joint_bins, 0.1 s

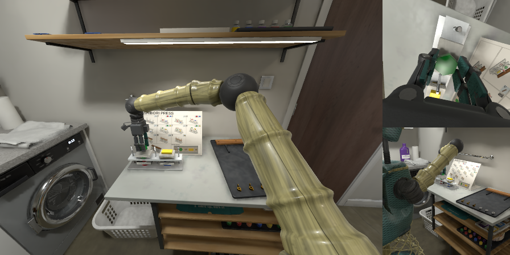R joints 122 5 60 77 -51 -76 -21, 792 144 136, -1 0 -100, 98 -20 -1, 41. Torso joints 457. Base. Camera 141 -17 538, 89 -16 -43, -18 -98 0

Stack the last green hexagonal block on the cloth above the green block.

128 128 127 129 127 130 129 81 128 128 128 128
